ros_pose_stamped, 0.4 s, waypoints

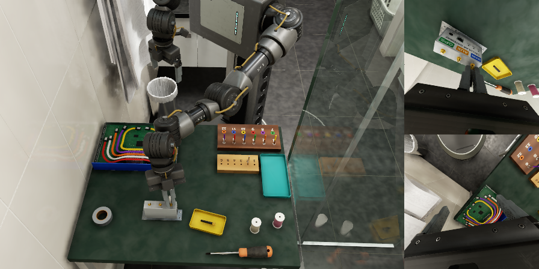R 457 12 235, 0 0 -100, 0 100 0, 110. L 778 332 92, 21 33 -92, -85 53 0, 8. Camera 1111 763 1077, -47 -42 -77, -66 75 0
right_pose: {position: {x: 0.4569, y: 0.0123, z: 0.2354}, orientation: {x: 0.000, y: -1.000, z: 0.000, w: 0.001}}
right_gripper: {position: 0.1100}
left_pose: {position: {x: 0.7778, y: 0.3319, z: 0.0923}, orientation: {x: -0.474, y: 0.858, z: 0.095, w: 0.173}}
left_gripper: {position: 0.0081}

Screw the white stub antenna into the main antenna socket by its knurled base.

right_pose: {position: {x: 0.4561, y: 0.0119, z: 0.2357}, orientation: {x: 0.000, y: -1.000, z: 0.000, w: 0.000}}
left_pose: {position: {x: 0.7773, y: 0.3328, z: 0.0920}, orientation: {x: -0.292, y: 0.936, z: 0.056, w: 0.189}}
left_gripper: {position: 0.0001}
